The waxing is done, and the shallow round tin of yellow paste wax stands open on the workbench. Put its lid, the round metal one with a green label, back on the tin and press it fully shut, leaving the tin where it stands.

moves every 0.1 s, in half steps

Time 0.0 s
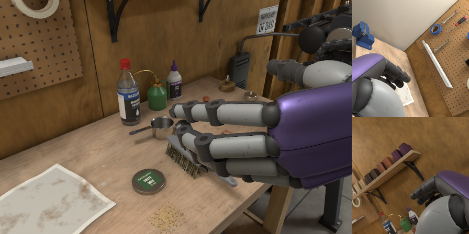C532 R649590472411515457455464582168t526482716i537682718m507683719r478684713l451681680e818667436 L527554349453523585583480552168t526518716i537318718m507317719r478316713l451319680e601625231

R501498498 L501498498t500499500i500501500m500501500r500501500l500501500
L493504506498502501500t500491501i500509501m500509500r500509500l500506504
L480512518494504500500t500488501i500514501m500512500r500512500l500508504
L464524534489506499500t500484501i500514500m500512500r500512500
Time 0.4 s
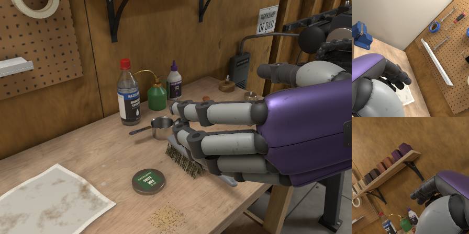C532 R649590472411515457455464582168t526482716i537682718m507683719r478684713l451681680e818667436 L524556353455526585584482551153t527508717i537330720m507327719r478326713l451326683e601624231

R502498499 L450534544483510499500t500487500i500512500m500512500r500512500e473472514
L444542552477514499500t500487500i500512500m500512500r500512500e465460510
L442546550470516498500t500494500i500506500m500512500r500512500l500502501e461454518
L444550550468516499500t500494500i500505500m500505500r500505500e460454526
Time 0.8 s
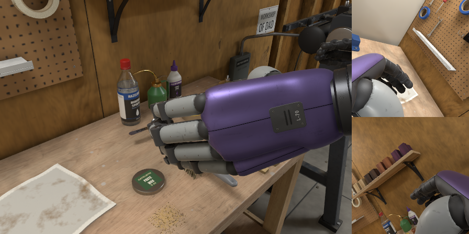C532 R649590472411515458455464582168t526482716i537682718m507683719r478684713l451681680e818667436 L511567365465544582589490544126t527495718i537342719m507341719r478341713l451329685e594616232

L447550547468516499500i500503500m500505500r500505500
L452552541468516499500t500496500i500502500m500499500l501507503
L456548540469516501500t500490500i500505500m500502500l501511505
L459550537471516500500t499500500i500501500m500502500l500507503
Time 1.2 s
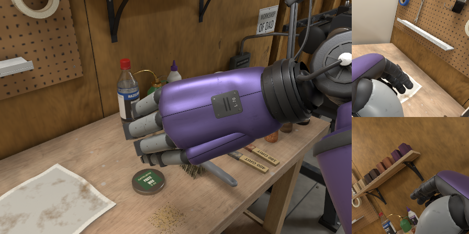C532 R649590472411515458455464582168t526482716i537682718m507683719r478684713l451681680e818667435 L501581375477565572595498532116t527487718i537346719m507343719r478344713l452337689e586606237

L463550536471516500500l500506502
L465552535469516501500t500505500i500498500
L468552532470516503500t500502500l500502501
L472554531471516502500
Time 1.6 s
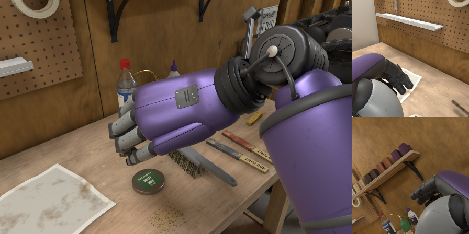C532 R649590472411515458455464582168t526482716i537682718m507683719r478684713l451681680e818667435 L494595382488582556598502518120t526491718i537345719m507345719r478344713l451340690e581600247

L474554531471514502500e481486570
L475554528471514502500
L479556527470516503500
L482556524470516503500
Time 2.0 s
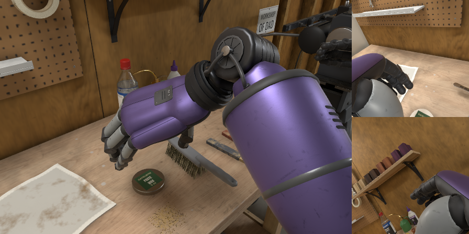C532 R649590472411515458455464582168t526482716i537682718m507683719r478684713l451681680e818667436 L489608387496594535600503503120t526491718i537345719m507345719r478344713l452341690e577595259

L486558523470514503500
L487560520470514503500
L491560519471516502500
L494554516474516503500
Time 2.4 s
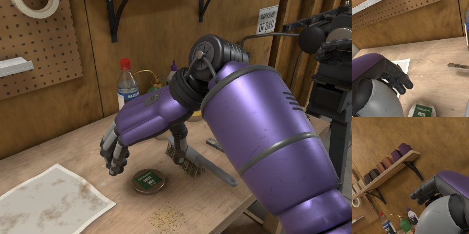C532 R649590472411515458455464582168t526482716i537682718m507683719r478684713l451681680e818667436 L486623390501599512599500489120t526491718i537345719m507345719r478344713l452341690e575592272

L497548511476514505500
L500542508483510505500
L501536502491504505500
L502524499e504506522
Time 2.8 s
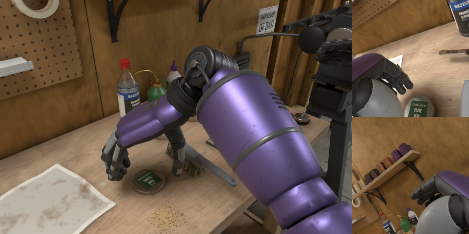C532 R649590472411515457455464582168t526482716i537682718m507683719r478684713l451681680e818667436 L485632391500600499599500483120t526491718i537345719m507345719r478344713l452341690e575592279

hold
L501496498502500501500
L504496499
hold
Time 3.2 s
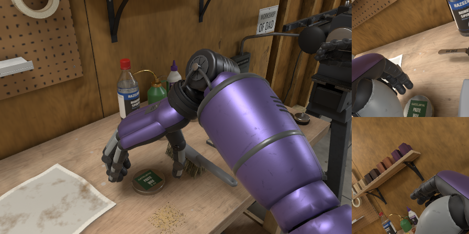C532 R649590472411515457455464582168t526482716i537682718m507683719r478684713l451681680e818667436 L485632391499600500599501483120t526491718i537345719m507345719r478344713l452341690e575592278

hold
hold
L503494497
hold
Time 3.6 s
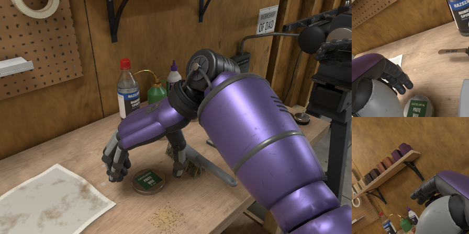C532 R649590472411515457455464581168t526482716i537682718m507683719r478684713l451681680e818667436 L485632391499600500599501483120t526491718i537345719m507345719r478344713l452341690e575592278

hold
L501498498t500499500i500501500m500501500r500501500l500502501
L501500498t500498500r500504500l500503501
L499504496t500494500i500503500m500502500r500506500l500505501
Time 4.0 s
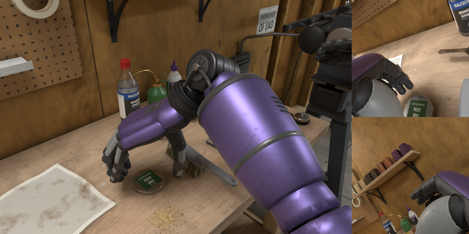C532 R649590472411515457455464581168t526482716i537682718m507683719r478684713l451681680e818667436 L485633391499600500599500483118t526490718i537346719m507346719r478346713l452345691e575592278

L499508496t500495500i500505500m500505500l500503500
L499508496t500495500i500505500m500505500r500505500l500501499
L499508496t500496500i500505500m500505500l499497498
L501508496t500498500i500501500m499500500l499496498
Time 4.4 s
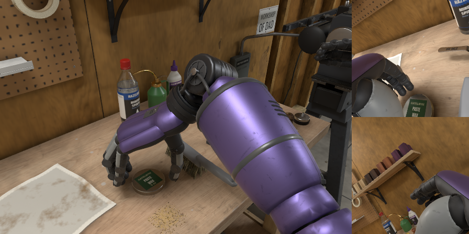C532 R649590472411515457455464582168t526482716i537682718m507683719r478684713l451681680e818667436 L484635390500600500599500483106t526484718i537352719m507351719r478352713l453354694e576593277

L501508496t500493500i500504500m500502500l498495497
L501508498t500498500i500502500m500501500
L501508498t500493500i500504500m500503500
L502508499t500503500i500499500
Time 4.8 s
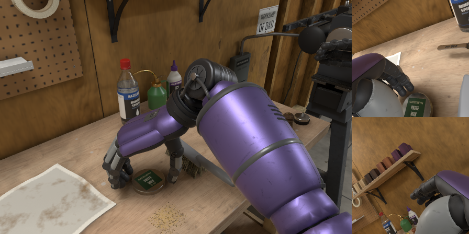C532 R649590472411515457455464581168t526482716i537682718m507683719r478684713l451681680e818667436 L484637390500600500599500483099t526479718i536355719m507353719r478352713l452349691e576594277

L502508499t500503500i500499500m500501500
L502508499
L503506497
L503506497
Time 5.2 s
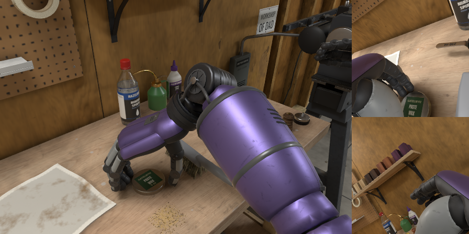C532 R649590472411515457455464581168t526482716i537682718m507683719r478684713l451681680e818667436 L484639390499600500599501483103t526483718i537353719m507353719r478352713l451349691e576595277

L501506498
L501498498
hold
hold
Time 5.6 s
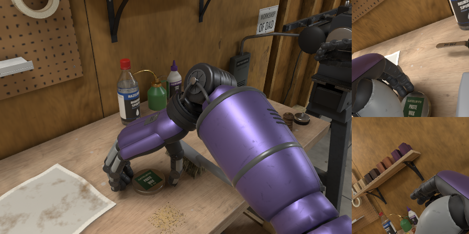C532 R649590472411515457455464581168t526482716i537682718m507683719r478684713l451681680e818667436 L484639390500600500599500483103t526483718i537353719m507353719r478352713l451349691e576595277

hold
hold
hold
L502500499t500491500i500508500m500508500r500508500l500510500
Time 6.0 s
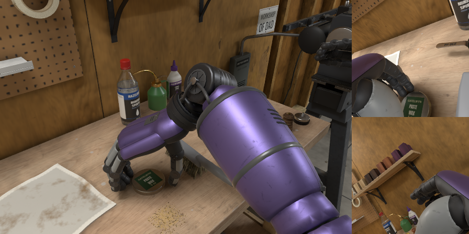C532 R649590472411515457455464581168t526482716i537682718m507683719r478684713l451681680e818667436 L484639390500600500599500483103t526483718i537354719m507353719r478352713l451349691e576595277

L502502499t500488500i500512500m500512500r500512500l500514500
Lt500488500i500512500m500512500r500512500l500513500
L501504498t500489500i500505500m500505500r500505500
Lt500498500i500501500m500500499r500503500l500501500
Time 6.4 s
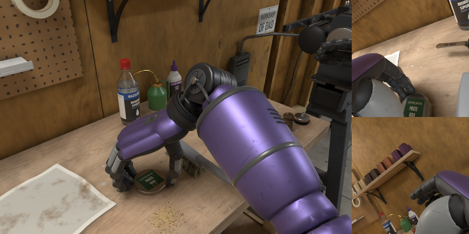C532 R649590472411515457455464581168t526482716i537682718m507683719r478684713l451681680e818667436 L484639390500600500599500483087t526477718i537363720m507363720r478365713l451364691e576595277

L501504498t500493499i500502499m500501499
L501504498500500500500t501488499i500506499m500503499
Lt501487499
L501500498t501486499i500508500m500505500r500503500l500502500
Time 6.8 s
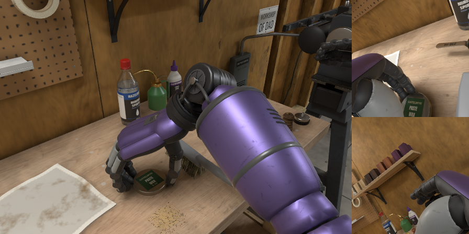C532 R649590472411515457455464581168t526482716i537682718m507683719r478684713l451681680e818667436 L485639390500600500599500483087t527475718i537363719m507362719r478366713l451363691e576595277

L502486499m500506500
L502468499i500509500
L502444501501500502500t500486499
L506426500502500506500
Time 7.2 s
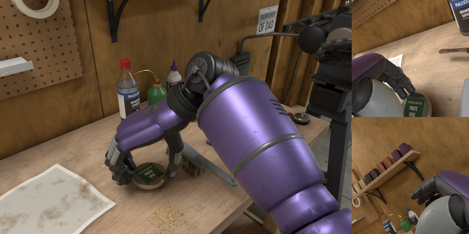C532 R649590472411515457455464581168t526482716i537682718m507683719r478684713l451681680e818667436 L485631390499600501599501483086t526475718i537363720m507363720r478369713l451365691e576593277

L512412505503502516500
L518406511505506524500
L529412529504508528500e497490509
L539426547505510530500
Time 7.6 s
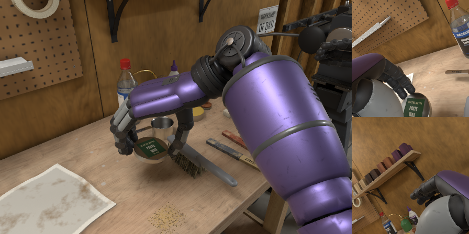C532 R649590472411515457455464581168t526482716i537682718m507683719r478684713l451681680e818667436 L488611395479598505595522480086t526475718i537363720m507363720r478369713l451365691e574590274

L549454567506514527500
L556478577506516521500
L558494583503516512500
L557498587501518504500e508508569
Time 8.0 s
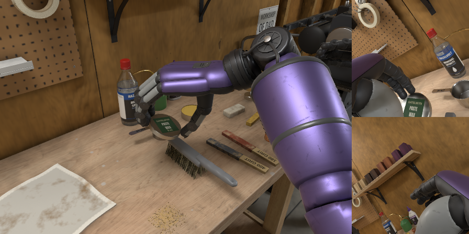C532 R649590472411515457455464581168t526482716i537682718m507683719r478684713l451681680e818667436 L499607413465593511588536471086t526475718i537363720m507363720r478369713l451365691e576594278

L555500588502518499500e508502569
L555496586502518499500e510504570
L554498584502518499500e512506569
L554500584502518499500
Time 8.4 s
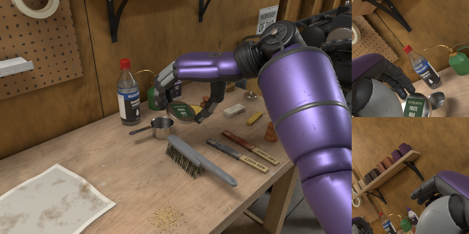C532 R649590472411515457455464582168t526482716i537682718m507683719r478684713l451681680e818667436 L510607432467593515584536459086t526475718i537363720m507363720r478369713l451365691e577593290

L556502586504516499500
L556502586504514499500
L555504586502512501500e522504575
L553506587502510501500e524502576
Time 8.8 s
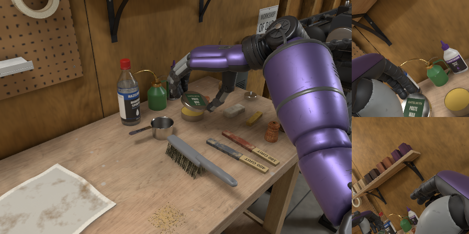C532 R649590472411515457455464582168t526482716i537682718m507683719r478684713l451681680e818667436 L522608452470594517580535451086t526475718i537363720m507363720r478369713l451365691e580594304

L547512588504508501500e530506581
L539520589504506501500e532506582
L519528580
L503532566
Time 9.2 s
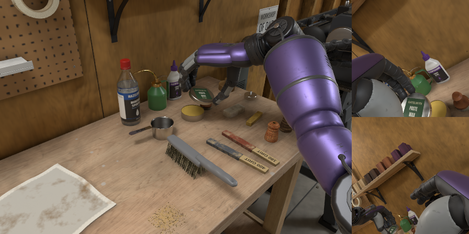C532 R649590472411515457455464582168t526482716i537682718m507683719r478684713l451681680e818667436 L528613471471594518579534449086t526475718i537363720m507363720r478369713l451365691e586593320

L492528544
L489520526
L493510510
hold
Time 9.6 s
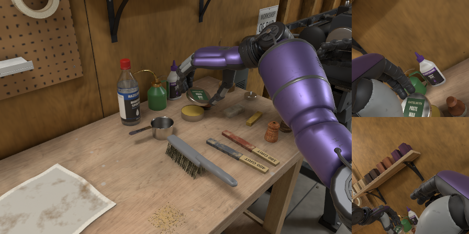C532 R649590472411515457455464582168t526482716i537682718m507683719r478684713l451681680e818667436 L526617477471594519579535449086t526475718i537363720m507363720r478369713l451365691e589593326

hold
L501498498
hold
hold
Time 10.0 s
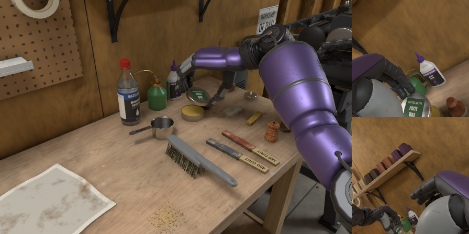C532 R649590472411515457455464582168t526482716i537682718m507683719r478684713l451681680e818667436 L526617477470593520578536449086t526475718i537363720m507363720r478369713l451365691e589594325

hold
L499498498
hold
hold
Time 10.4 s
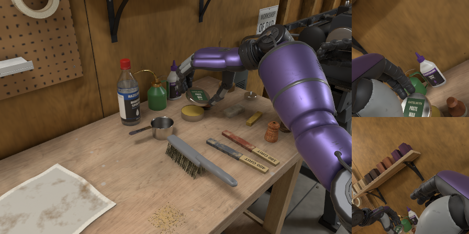C532 R649590472411515457455464582168t526482716i537682718m507683719r478684713l451681680e818667436 L525617477470593520578536449086t526475718i537363720m507363720r478369713l451365691e589594325

Lt502486499i499508499
hold
L498508501497500497500
L490528507491500490500
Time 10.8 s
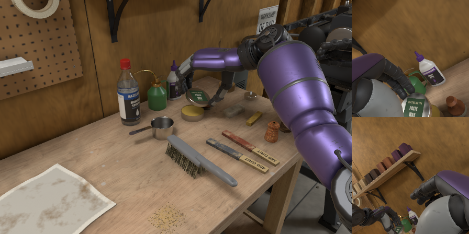C532 R649590472411515457455464581168t526482716i537682718m507683719r478684713l451681680e818667436 L525619477472594518579533448086t527475718i536363720m507363720r478369713l451365691e589594325

L485542513489500484500
L483544511491500482500
L487538506492500488500
L492530502496500495500
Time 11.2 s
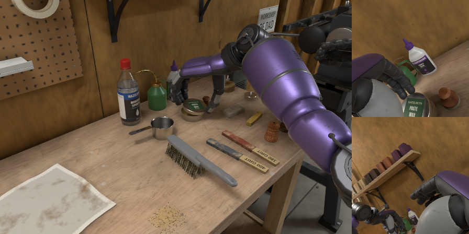C532 R649590472411515457455464582168t526482716i537682718m507683719r478684713l451681680e818667436 L522630479485598509582517445086t527475718i536363720m507363720r478369713l451365691e592589335

L498520501500498500500
L498508499502498501500
L498500499
L496498501500500500500t500486499m501505499
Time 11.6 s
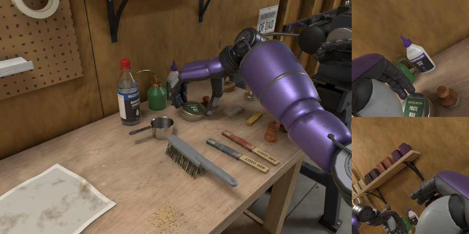C532 R649590472411515457455464581168t526482716i537682718m507683719r478684713l451681680e818667436 L521632479486599509582517446086t527475718i536363720m507363720r478369713l451365691e593590336

L493500504496500495500
L492500507493500490500
L493502504492500486500
L495502504491498484500
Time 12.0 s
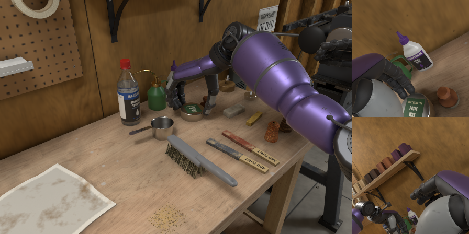C532 R649590472411515457455464582168t526482716i537682718m507683719r478684713l451681680e818667436 L519634481497600502583504445086t527475718i536363720m507363720r478369713l451365691e596582344

L498502501493498490500
hold
L507498494t500493499i500504499m500503499
Lt501500500i500501500m500501500
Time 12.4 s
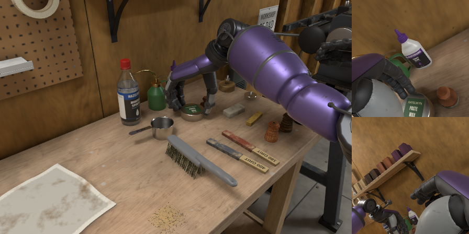C532 R649590472411515457455464581168t526482716i537682718m507683719r478684713l451681680e818667436 L519634480499600500584501445086t527476718i537363719m507363720r478369713l451365691e598577349

L503498497t500502500i500498500m500498500r500498500l500498500
Lt500502500i500497500m500497500r500497500l500497500
Lt500503500i500496500m500496500r500495500l500495500
Lt500504500i500496500m500496500r500496500l500496500
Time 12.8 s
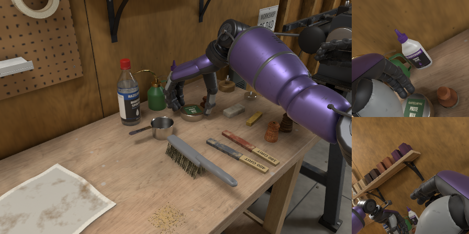C532 R649590472411515457455464581168t526482716i537682718m507683719r478684713l451681680e818667436 L519634481499600500584501445093t527479718i537360720m507359720r478365713l451361691e598578348

Lt500502500r500492500l500493500
Lt499500500r500493500l500493500
Lt499498500
L503494497l501498500
